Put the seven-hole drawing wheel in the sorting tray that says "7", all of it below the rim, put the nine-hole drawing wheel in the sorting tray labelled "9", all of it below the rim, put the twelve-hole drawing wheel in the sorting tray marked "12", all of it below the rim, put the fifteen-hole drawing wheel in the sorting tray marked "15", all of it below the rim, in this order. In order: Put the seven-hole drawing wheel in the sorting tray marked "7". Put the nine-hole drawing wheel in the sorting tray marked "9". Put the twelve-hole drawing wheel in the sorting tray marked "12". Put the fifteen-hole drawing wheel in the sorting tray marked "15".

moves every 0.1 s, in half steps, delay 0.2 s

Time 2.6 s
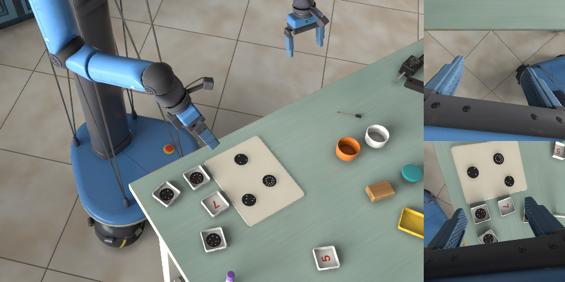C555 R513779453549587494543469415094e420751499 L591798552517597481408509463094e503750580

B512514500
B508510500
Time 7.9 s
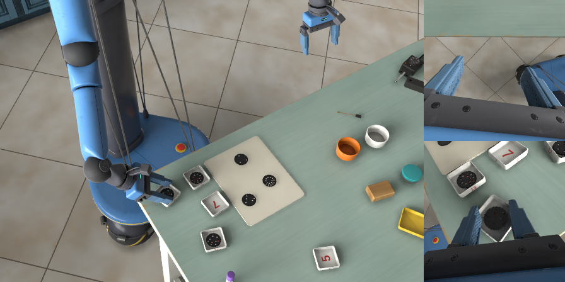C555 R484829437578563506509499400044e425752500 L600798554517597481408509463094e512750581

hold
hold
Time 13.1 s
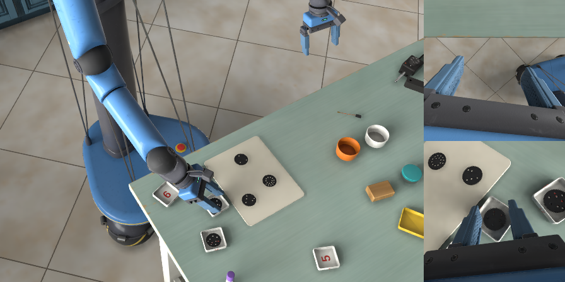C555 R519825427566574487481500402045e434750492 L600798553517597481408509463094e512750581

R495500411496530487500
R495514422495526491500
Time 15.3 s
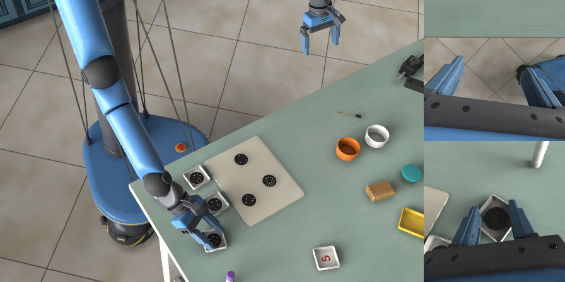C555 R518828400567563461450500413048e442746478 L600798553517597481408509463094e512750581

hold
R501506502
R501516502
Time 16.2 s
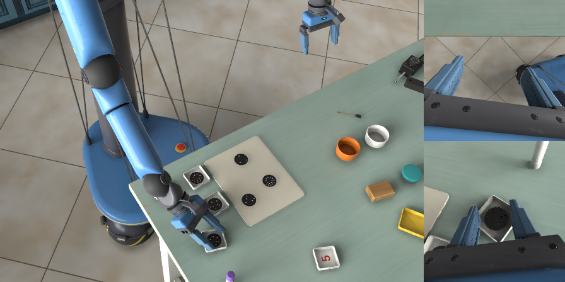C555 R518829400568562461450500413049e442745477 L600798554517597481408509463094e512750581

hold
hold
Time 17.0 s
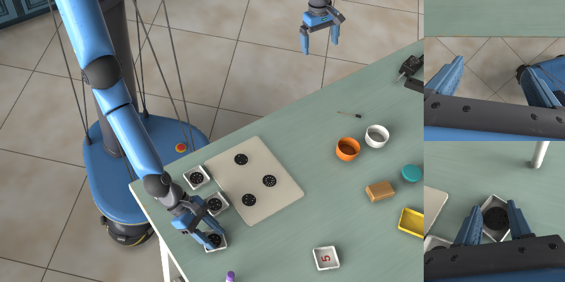C555 R518829400568562461450499413041e443745476 L600798554517597481408509463094e512750581

hold
R501508504507498508496
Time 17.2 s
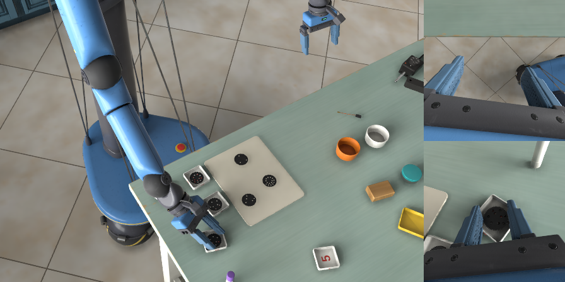C555 R518829400568562461450500413041e443745476 L600798554517597481408509463094e512750581

R501502504509500514500
R499500503509500514506
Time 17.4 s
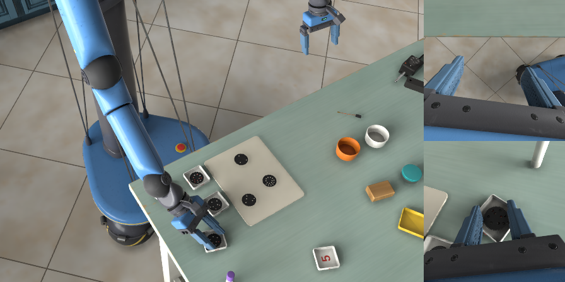C555 R518829400566564462450500413041e443745477 L600798554517597481408509463094e512750581

R498494501505500511500
R497488499
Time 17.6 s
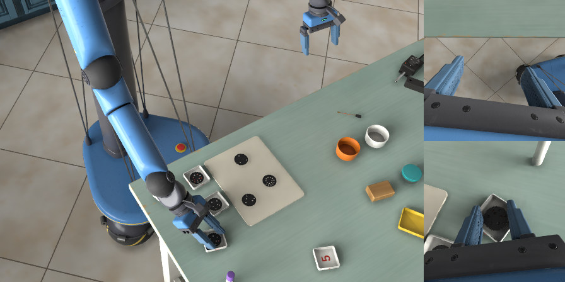C555 R518829401564568463450500413041e443746477 L600798553517597481408509463094e512750581

R498478501501500502500
R486466515501492502500
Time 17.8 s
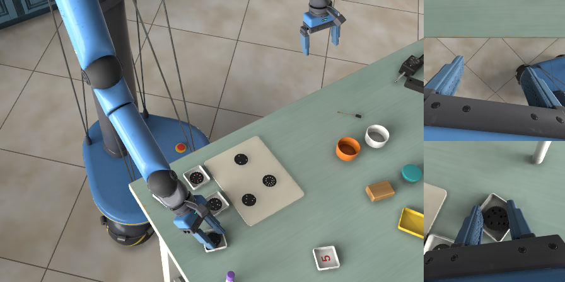C555 R518829401561571465450500413041e443746478 L600798553517597481408509463094e512750581

R472458532501482502500
R455460550501474502500
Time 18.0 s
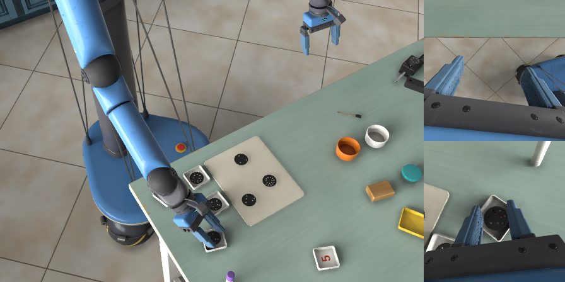C555 R517826401561571466451500413041e442746479 L600798553517597481408509463094e512750581

R443466566501468504500
R435480573501466504500
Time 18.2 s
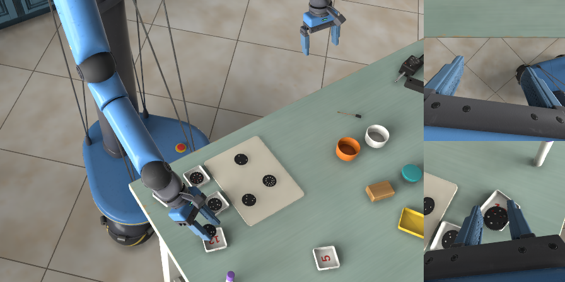C555 R512820407563572472461499408041e435749487 L600798553517597481408509463094e512750581

R433492575501466504500
R433504575501466504500
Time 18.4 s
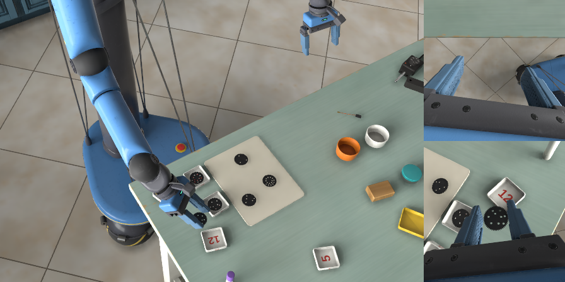C555 R504818415565574481473499404041e430751494 L600798553517597481408509463094e512750581

R433514573503468503500
R439526567503470501500
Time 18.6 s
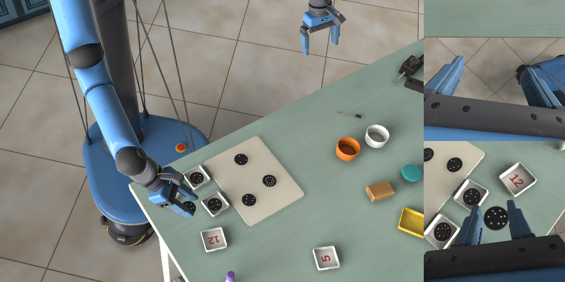C555 R497818423566575489485499401041e426751499 L600798554517597481408509463094e512750581

R449532558501472502500
R464534540501478502500
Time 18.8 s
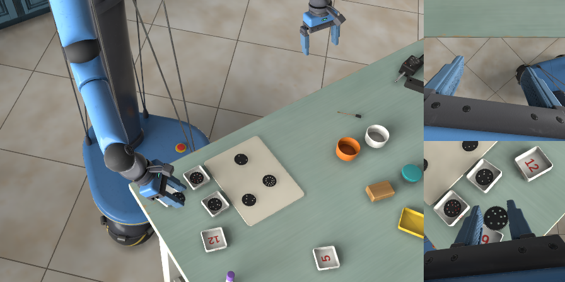C555 R492819429566575495494500400041e425752502 L600798554517597481408509463094e512750581

R478530524501486502500
R490518509501492502500
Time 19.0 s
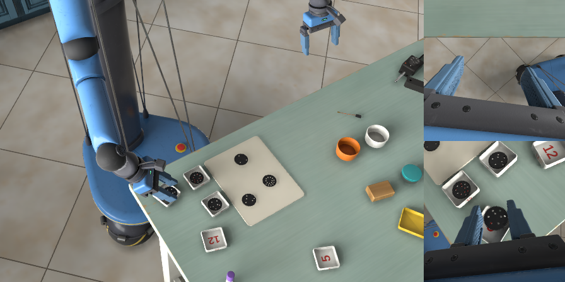C555 R486824436565576503505500400041e424752505 L600798554517597481408509463094e512750581

R497506503
hold
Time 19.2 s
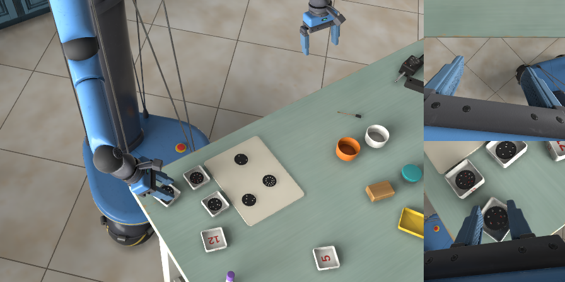C555 R485826437565576505508500400041e424752505 L600798553517597481408509463094e512750581

hold
R498510501
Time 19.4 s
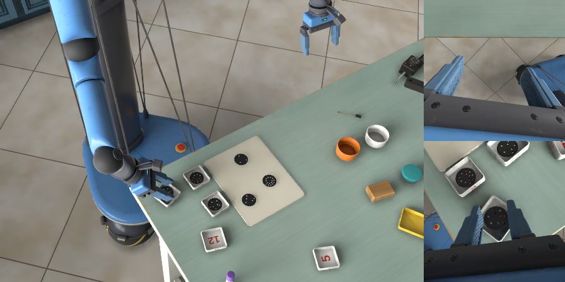C555 R484826437565576506509500400041e424752504 L600798553517597481408509463094e512750581

R497518499
R499512498500502500500
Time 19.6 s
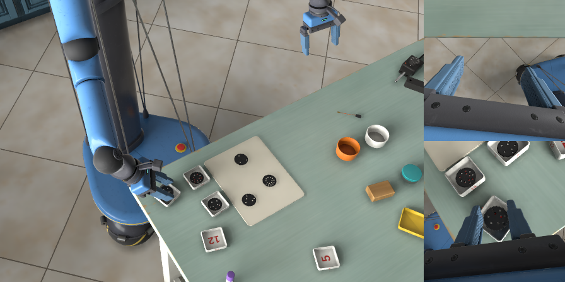C555 R484827437565576505509500400041e424752504 L600798554517597481408509463094e512750581

R500504500
hold
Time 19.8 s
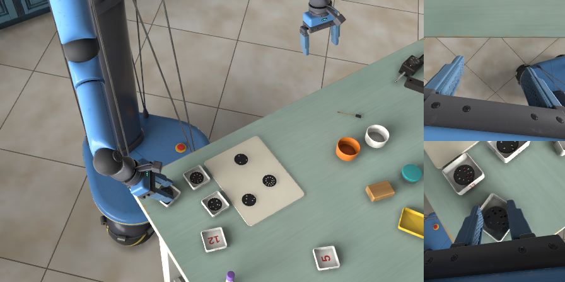C555 R484829437565576505508500400041e424752504 L600798554517597481408509463094e512750581

hold
R500498500500500500510
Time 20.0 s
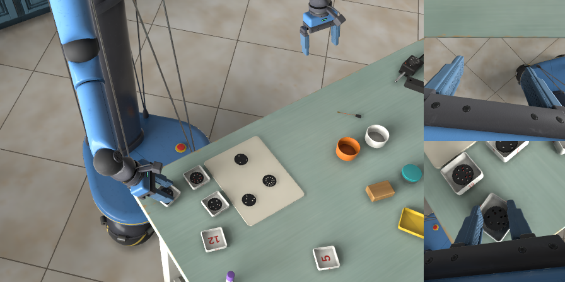C555 R484829437565576505508500400041e424752504 L600798553517597481408509463094e512750581

R500500500500500500504
hold
hold
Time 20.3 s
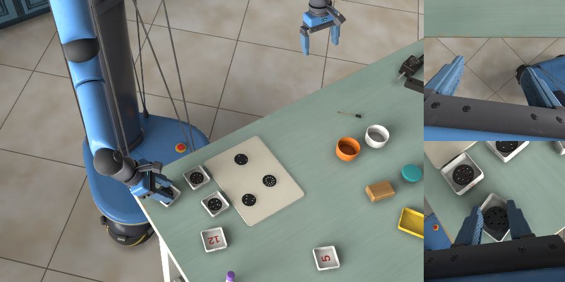C555 R484829437565576505508500400047e424752504 L600798554517597481408509463094e512750581

hold
R500500500
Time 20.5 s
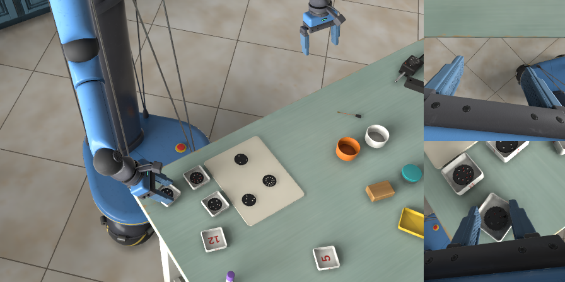C555 R484829437565576505508500400045e424752504 L600798554517597481408509463094e512750581

hold
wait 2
R500492500
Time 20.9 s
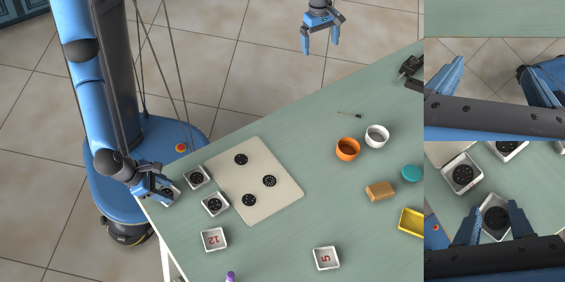C555 R484829437565576505508500400045e424752504 L600798553517597481408509463094e512750581

R503482501
R518472511499506496500
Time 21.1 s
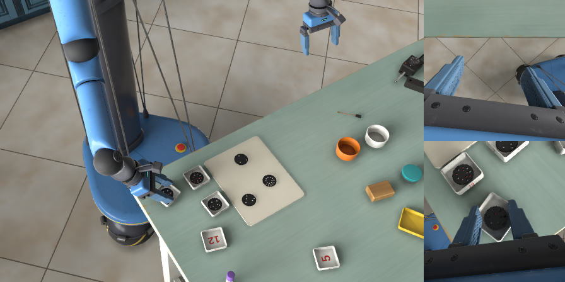C555 R484829437565576505508500400045e424752504 L600798553517597481408509463094e512750581

R536466522500514492500
R555472535500520487500
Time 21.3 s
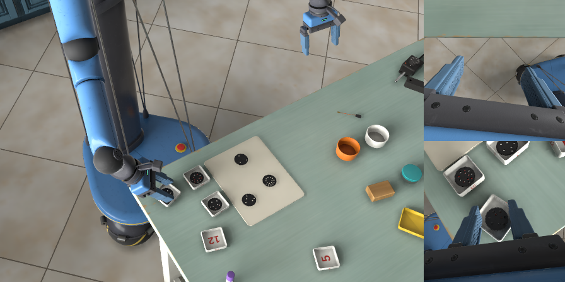C555 R485826437565576504507500400045e424752505 L600798553517597481408509463094e512750581

R568484544499524484500
R566500544499522484500
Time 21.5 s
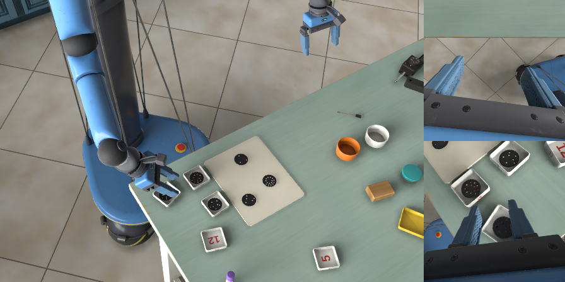C555 R490823440568574500501499400045e422751509 L600798553517597481408509463094e512750581

R556512537500520485500
R540520527499516490500
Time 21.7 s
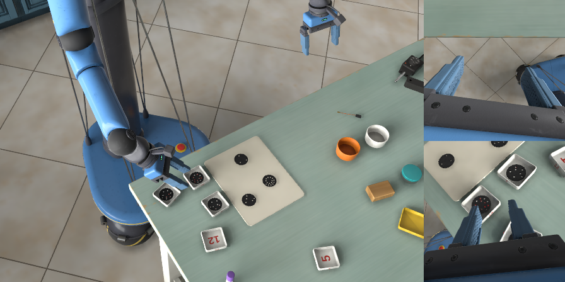C555 R499822447572569492490499401045e418751514 L600798554517597481408509463094e512750581

R526522515500512492500
R511514507
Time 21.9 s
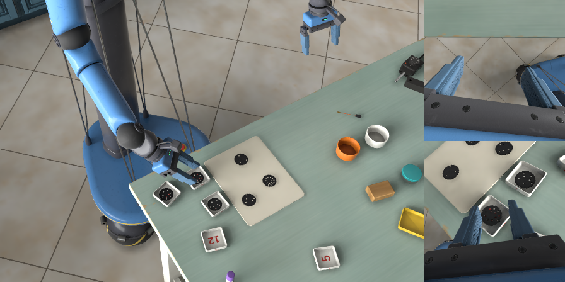C555 R503823449574566488485500401045e417751514 L600798554517597481408509463094e512750581

hold
R500500500
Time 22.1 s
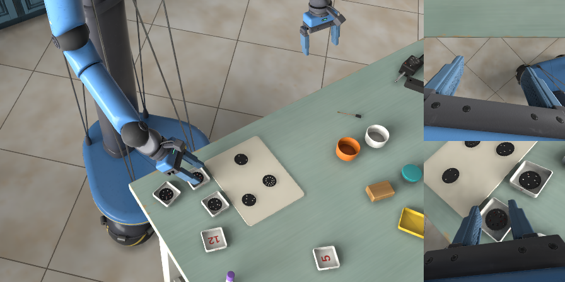C555 R505826451575564486481500402045e416751514 L600798553517597481408509463094e512750581

hold
R500502500
R500510500
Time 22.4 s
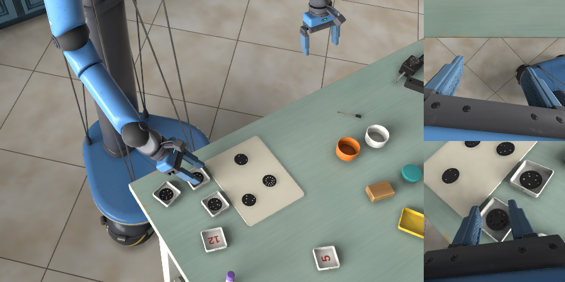C555 R505826451575564485481500402045e416751514 L600798553517597481408509463094e512750581

R501516497
R501512497
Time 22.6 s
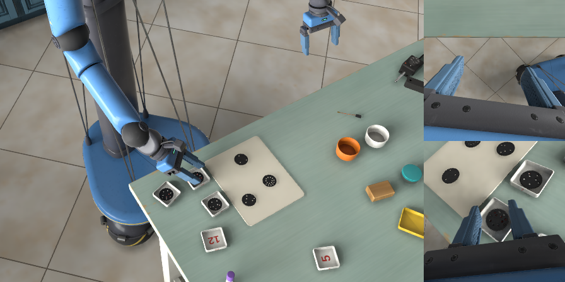C555 R505826451575564485481500402045e417751513 L600798554517597481408509463094e512750581

hold
hold
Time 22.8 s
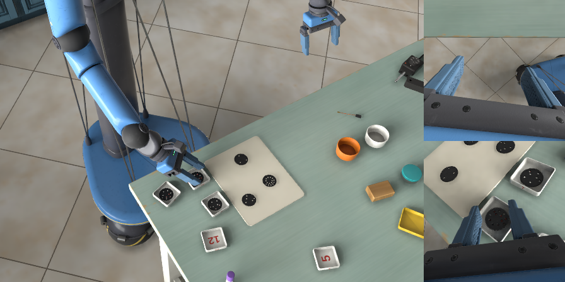C555 R506828450575564485481500402045e417751512 L600798553517597481408509463094e512750581

hold
R498502501500502500506
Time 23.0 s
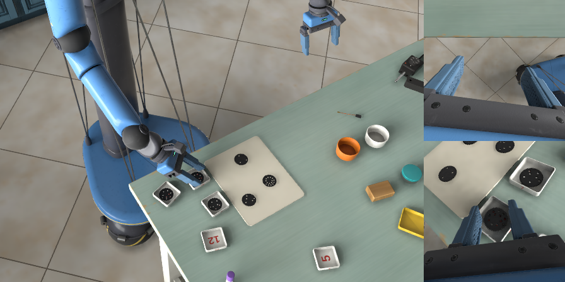C555 R506828450575564485481500402045e417751512 L600798554517597481408509463094e512750581

hold
hold
